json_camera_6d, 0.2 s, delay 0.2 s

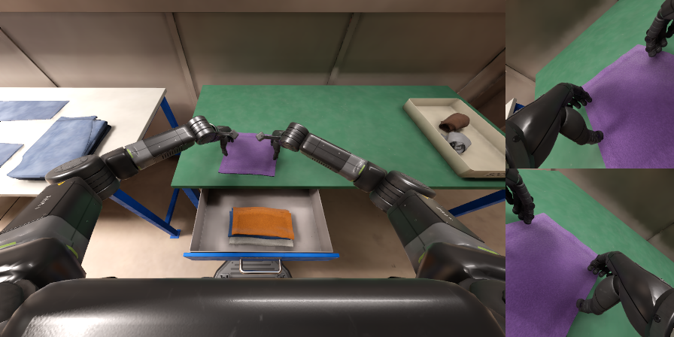R 94 -80 740, -10 54 84, 0 -84 54, 64, tips 15 8 124, 21 86 125, 4 86 125, -13 87 121, -28 88 109. L -108 -98 751, 11 55 83, -21 83 -52, 64, tips 15 -7 125, 21 -86 125, 4 -86 126, -13 -87 122, -28 -89 109. Base. Head 0 54. Camera 1415, 0 -57 -82
{"right": {"position": [0.094, -0.080, 0.740], "rotation": [-0.995, -0.049, -0.083, -0.003, -0.841, 0.540], "gripper": 0.064, "thumb": [0.015, 0.008, 0.124], "index": [0.021, 0.086, 0.125], "middle": [0.004, 0.086, 0.125], "ring": [-0.013, 0.087, 0.121], "little": [-0.028, 0.088, 0.109]}, "left": {"position": [-0.108, -0.098, 0.751], "rotation": [0.973, 0.115, -0.202, -0.207, 0.826, -0.525], "gripper": 0.064, "thumb": [0.015, -0.007, 0.125], "index": [0.021, -0.086, 0.125], "middle": [0.004, -0.086, 0.126], "ring": [-0.013, -0.087, 0.122], "little": [-0.028, -0.089, 0.109]}, "base": [0.000, 0.000, 0.000], "head": [0.000, 0.948]}

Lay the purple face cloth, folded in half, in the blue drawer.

{"right": {"position": [0.091, -0.077, 0.746], "rotation": [-0.995, -0.054, -0.090, -0.003, -0.841, 0.541], "gripper": 0.063, "thumb": [0.015, 0.007, 0.124], "index": [0.021, 0.087, 0.125], "middle": [0.004, 0.086, 0.125], "ring": [-0.013, 0.087, 0.122], "little": [-0.028, 0.089, 0.109]}, "left": {"position": [-0.108, -0.094, 0.758], "rotation": [0.973, 0.115, -0.202, -0.207, 0.826, -0.525], "gripper": 0.064, "thumb": [0.015, -0.007, 0.125], "index": [0.021, -0.086, 0.125], "middle": [0.004, -0.086, 0.126], "ring": [-0.013, -0.087, 0.122], "little": [-0.028, -0.089, 0.109]}, "base": [0.000, 0.000, 0.000], "head": [0.000, 0.948]}
